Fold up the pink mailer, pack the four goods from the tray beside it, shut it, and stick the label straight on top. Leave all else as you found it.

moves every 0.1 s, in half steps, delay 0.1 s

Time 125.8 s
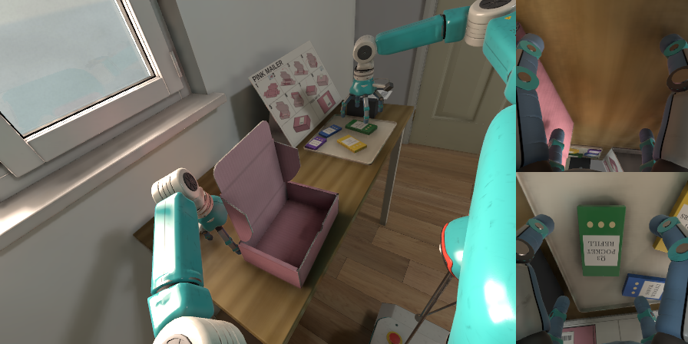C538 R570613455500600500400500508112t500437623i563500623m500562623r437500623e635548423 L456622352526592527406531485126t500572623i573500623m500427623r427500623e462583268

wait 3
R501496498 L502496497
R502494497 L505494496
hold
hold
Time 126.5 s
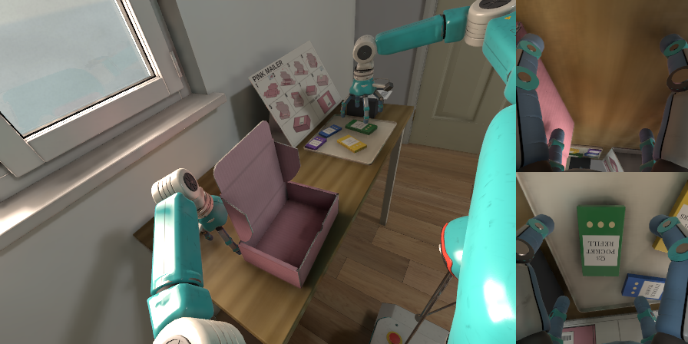C538 R570612454500600500400500508112t500437623i563500623m500562623r437500623e635548423 L456621351527592527406531485126t500572623i573500623m500427623r427500623e462583268

hold
R502514501t500505500i496500500m500495500r505500500
R502530504499502502500
R503542502i496500500m500495500r505500500
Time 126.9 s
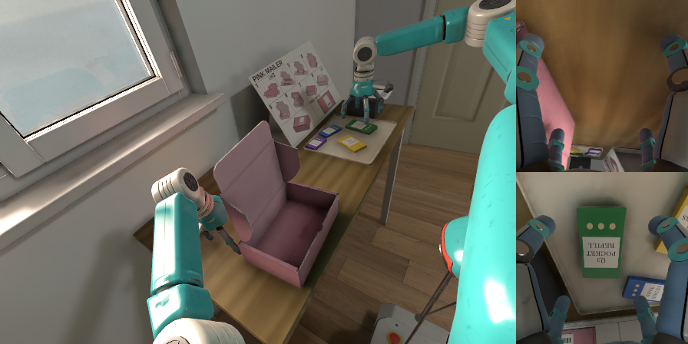C538 R570615455500600500400500508108t500439623i561500623m500560623r440500623e635549423 L456621351527592527406531485126t500572623i573500623m500427623r427500623e462583268

R503544500t500503500i496500500m500495500r505500500
R501536498i496500500m500495500r505500500
R501526498t500502500i496500500m500495500r505500500
R501518498t500503500i496500500m500495500r505500500
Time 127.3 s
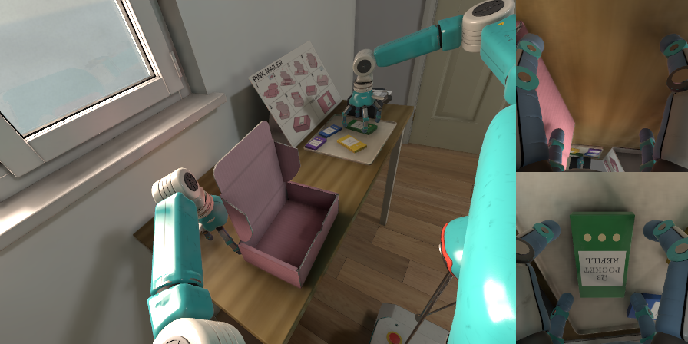C538 R570624455499600500400499509098t500443623i556500623m500554623r445500623e634552424 L456621351527592527406531485126t500572623i573500623m500427623r427500623e462583268

R501514498t500503500i496500500m500495500r505500500
R500506500t500504500i496500500m500495500r505500500
R500502500t500504500i495500500m500495500r505500500
Rt500504500i495500500m500495500r505500500
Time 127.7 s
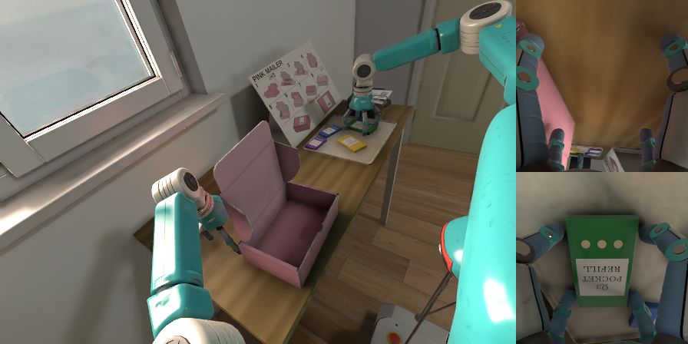C538 R570627455499600500400499509089t500447623i552500623m500549623r451500623e634553424 L456621351527592527406531485126t500572623i573500623m500427623r427500623e462583268

Rt500504500i495500500m500495500r505500500
Rt500504500i495500500m500495500r505500500
Ri495500500m500499500r501500500
Rt500503500i495500500
Rt500499500i495500500
